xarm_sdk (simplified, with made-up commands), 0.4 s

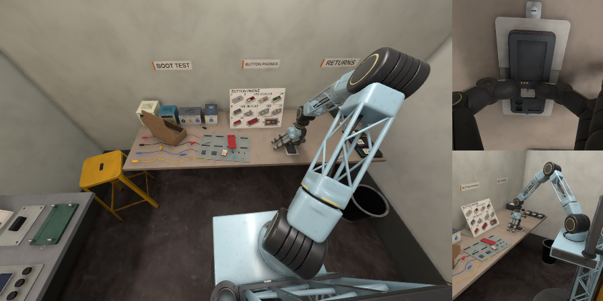R 658 -322 819, -1 0 -100, 6 100 0, 23, tips 0 -26 153, 30 115 166, 0 20 155, -30 114 165. Camera 13 196 1638, 61 -6 -79, -9 -100 0
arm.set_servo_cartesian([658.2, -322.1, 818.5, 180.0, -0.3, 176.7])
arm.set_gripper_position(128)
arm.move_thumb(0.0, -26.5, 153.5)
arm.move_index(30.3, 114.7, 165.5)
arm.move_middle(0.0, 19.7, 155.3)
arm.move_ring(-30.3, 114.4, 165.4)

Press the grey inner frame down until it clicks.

arm.set_servo_cartesian([658.7, -318.8, 820.5, 179.5, -0.6, 176.9])
arm.set_gripper_position(174)
arm.move_thumb(0.0, -28.9, 158.0)
arm.move_index(30.3, 123.0, 158.4)
arm.move_middle(0.0, 26.8, 159.7)
arm.move_ring(-30.3, 121.5, 159.8)
